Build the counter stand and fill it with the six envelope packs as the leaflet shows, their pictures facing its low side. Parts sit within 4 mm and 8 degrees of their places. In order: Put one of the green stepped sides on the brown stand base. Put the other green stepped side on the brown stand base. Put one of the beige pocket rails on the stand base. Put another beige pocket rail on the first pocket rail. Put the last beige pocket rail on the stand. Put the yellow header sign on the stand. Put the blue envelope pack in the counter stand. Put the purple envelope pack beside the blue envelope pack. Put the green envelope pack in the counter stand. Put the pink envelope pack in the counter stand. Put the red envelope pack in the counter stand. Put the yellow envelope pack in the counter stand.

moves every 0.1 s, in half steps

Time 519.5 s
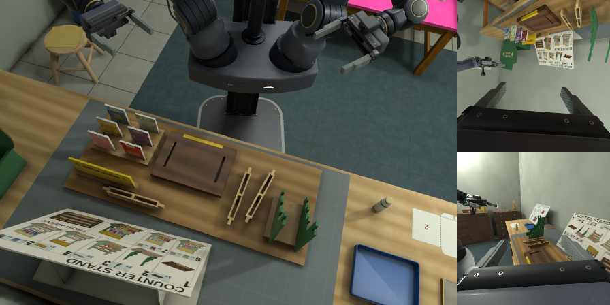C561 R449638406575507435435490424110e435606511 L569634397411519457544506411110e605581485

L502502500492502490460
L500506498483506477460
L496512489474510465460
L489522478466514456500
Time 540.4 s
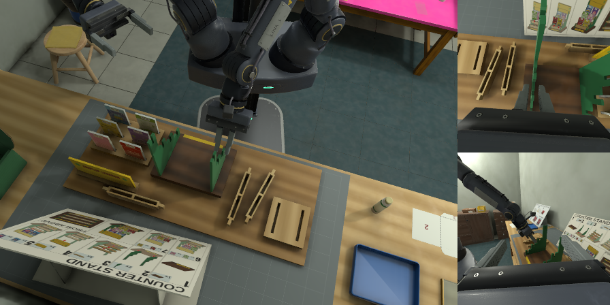C561 R449638406575507435435490424110e435606511 L505684356483585450405500531018e553587432

L528470535500502500517
L540492514502504500500
L548510486502504500500
L554526454502504500500
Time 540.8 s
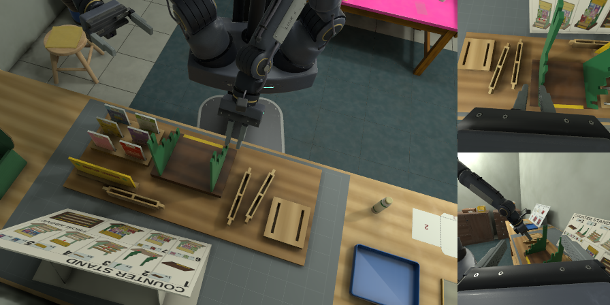C561 R449638406575507435435490424110e435606511 L514684356482585451406500534028e560583434

L545538431
L530548418500502500500
L512552424500504500500
L506550433
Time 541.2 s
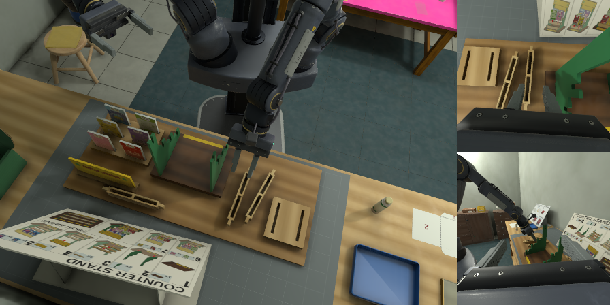C561 R448638406575507435435490424110e435606511 L519694340481586452407500536035e562590418

L504542450
L503530467
L505516483
L505506493
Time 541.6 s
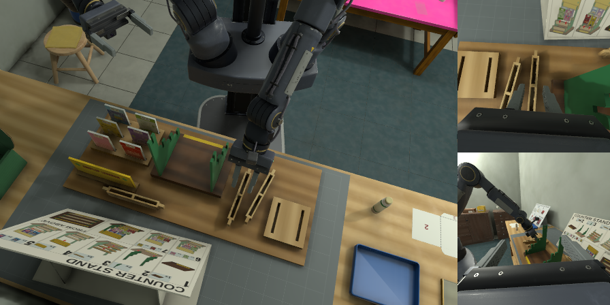C561 R448638406575507435435490424110e435606511 L519700333481586452407500536035e561596410

hold
hold
L499510494
L495526485
